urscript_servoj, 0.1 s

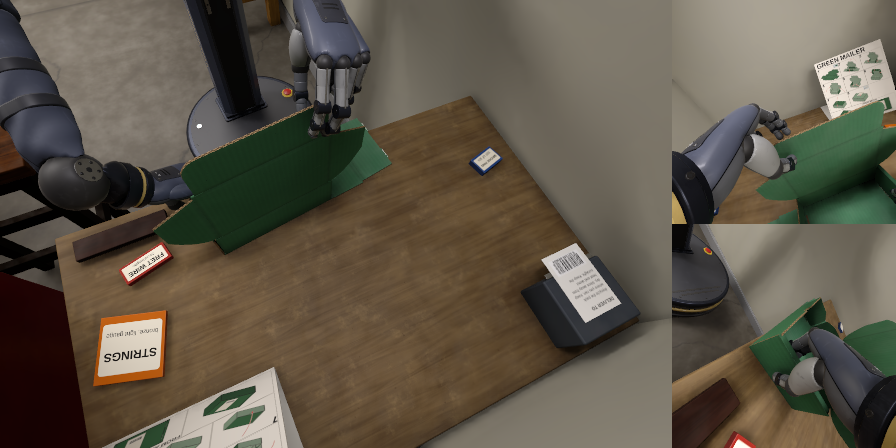R joints 61 28 -83 31 125 -71 -129, 604 -260 35, 22 9 -97, -36 93 0, 5, tips 17 34 124, 23 56 125, 6 52 124, -10 43 54, -22 42 51. L joints 51 1 -47 78 6 -63 59, 687 -75 272, 31 -32 -89, -95 -5 -31, 33, tips 15 -24 124, 23 -71 125, 6 -72 125, -10 -40 65, -21 -39 59. Torso joints 804. Base. Camera 957 -207 631, -32 23 -92, 48 87 5
servoj([1.0656, 0.4956, -1.4522, 0.5462, 2.1775, -1.2376, -2.2503]) # right
rq_move(242) # right
set_thumb([0.017, 0.034, 0.124]) # right
set_index([0.023, 0.056, 0.125]) # right
set_middle([0.006, 0.052, 0.124]) # right
set_ring([-0.010, 0.043, 0.054]) # right
set_little([-0.022, 0.042, 0.051]) # right
servoj([0.8907, 0.0172, -0.8288, 1.3583, 0.1050, -1.1065, 1.0226]) # left
rq_move(168) # left
set_thumb([0.015, -0.024, 0.124]) # left
set_index([0.023, -0.071, 0.125]) # left
set_middle([0.006, -0.072, 0.125]) # left
set_ring([-0.010, -0.040, 0.065]) # left
set_little([-0.021, -0.039, 0.059]) # left
set_torso([0.804])
set_base([0.000, 0.000, 0.0000])

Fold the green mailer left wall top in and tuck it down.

servoj([1.0568, 0.4593, -1.4498, 0.4716, 2.1834, -1.2630, -2.2827]) # right
rq_move(255) # right
set_thumb([0.017, 0.052, 0.118]) # right
set_index([0.022, 0.050, 0.122]) # right
set_middle([0.005, 0.047, 0.122]) # right
set_ring([-0.010, 0.043, 0.057]) # right
set_little([-0.022, 0.042, 0.052]) # right
servoj([0.8953, 0.0139, -0.8278, 1.3448, 0.1082, -1.1003, 1.0199]) # left
rq_move(199) # left
set_thumb([0.016, -0.036, 0.121]) # left
set_index([0.023, -0.064, 0.123]) # left
set_middle([0.006, -0.065, 0.123]) # left
set_ring([-0.010, -0.040, 0.063]) # left
set_little([-0.021, -0.039, 0.057]) # left
set_base([0.000, 0.000, -0.0005])
